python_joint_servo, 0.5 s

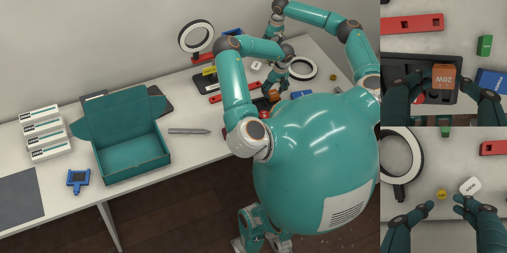R joints 91 48 -70 64 89 -88 -55, 599 -213 87, -2 1 -100, -2 100 1, 36, tips 0 -27 146, 12 26 147, -12 26 146. L joints 119 17 -101 91 -75 63 -3, 378 -108 59, 1 0 -100, -10 -100 0, 39, tips 0 28 145, 12 -27 146, -12 -27 146. Torso joints 462. Base. Camera -480 643 1307, 54 -23 -81, -39 -92 0
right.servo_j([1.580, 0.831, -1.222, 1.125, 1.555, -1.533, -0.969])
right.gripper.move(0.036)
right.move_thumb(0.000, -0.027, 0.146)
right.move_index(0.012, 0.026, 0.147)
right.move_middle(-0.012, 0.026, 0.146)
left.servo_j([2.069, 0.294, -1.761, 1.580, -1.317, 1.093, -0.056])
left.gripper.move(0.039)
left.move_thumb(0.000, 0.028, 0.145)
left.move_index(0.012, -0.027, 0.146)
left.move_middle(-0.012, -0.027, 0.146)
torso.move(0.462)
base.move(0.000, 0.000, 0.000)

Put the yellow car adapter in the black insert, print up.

right.servo_j([1.589, 0.833, -1.256, 1.120, 1.569, -1.508, -0.973])
right.move_thumb(0.000, -0.027, 0.145)
left.servo_j([2.064, 0.294, -1.765, 1.584, -1.322, 1.086, -0.053])
left.gripper.move(0.024)
left.move_thumb(0.000, 0.013, 0.141)
left.move_index(0.012, -0.014, 0.143)
left.move_middle(-0.012, -0.014, 0.143)
